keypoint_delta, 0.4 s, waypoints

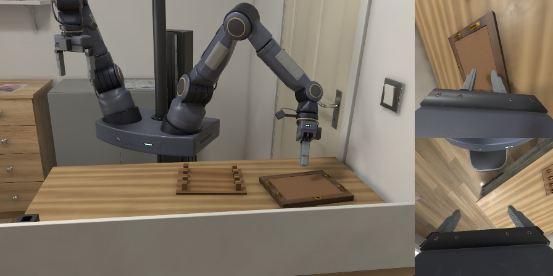R -419 238 1198, 0 100 0, 92 0 -40, 110. L 310 478 1061, -9 87 -48, 12 49 86, 34. Base. Camera 547, 1 35 94, 100 -2 0

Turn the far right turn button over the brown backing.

R500500501500500499500500499 L455480418534508539486532549 B501499500
